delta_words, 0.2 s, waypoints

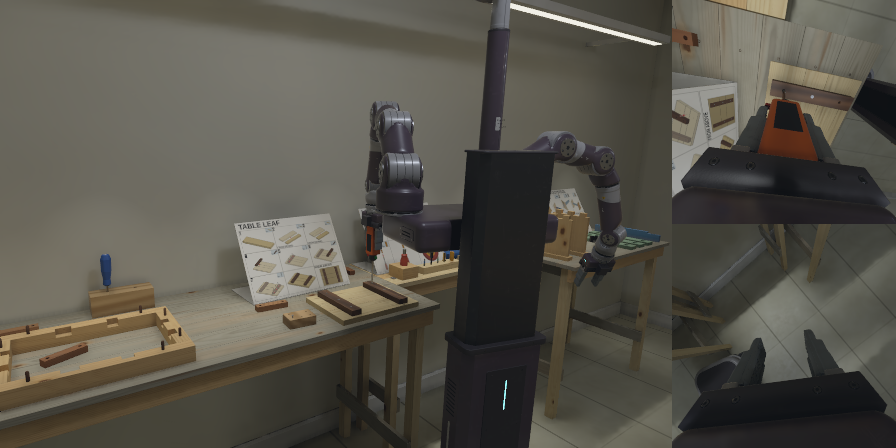R 921 518 1587, -4 88 47, 100 0 7, 55. L 145 405 1637, 1 100 2, 56 1 -83, 46. Base. Camera 1414, 0 20 98, 100 -2 0

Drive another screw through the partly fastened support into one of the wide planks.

R left 1 away 1 tipaway 0 L down 10 tipaway 0 close 10 B500499500
